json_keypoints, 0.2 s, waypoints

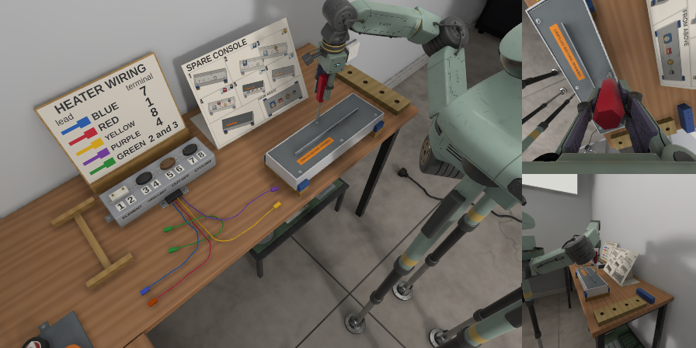R 599 120 220, -1 4 -100, 97 -22 -1, 28. Base. Camera -41 705 960, 51 -28 -81, -51 -86 -2
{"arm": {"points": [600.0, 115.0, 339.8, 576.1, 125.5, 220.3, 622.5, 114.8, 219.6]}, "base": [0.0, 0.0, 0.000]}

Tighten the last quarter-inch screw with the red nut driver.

{"arm": {"points": [606.7, 116.4, 339.8, 594.4, 118.0, 220.0, 613.5, 123.8, 219.8]}, "base": [0.1, 0.0, 0.000]}
